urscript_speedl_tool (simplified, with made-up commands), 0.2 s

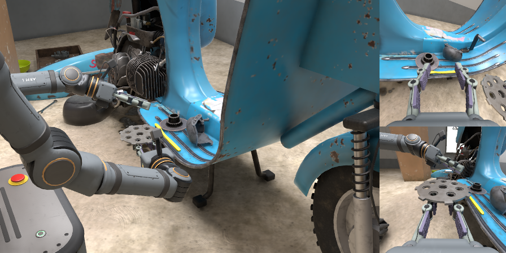R -140 582 1034, -43 0 90, 90 0 43, 20. L -150 548 1211, 91 40 10, 23 -30 -92, 58. Camera 857, -1 46 89, 100 1 0

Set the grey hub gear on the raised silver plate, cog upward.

right: speedl(in_tool([0.000, 0.000, 0.000, 0.00, 0.00, 0.00]), a=5)
right: rq_move(255)
left: speedl(in_tool([-0.020, -0.083, 0.087, 0.48, -0.09, 0.61]), a=5)
left: rq_move(115)
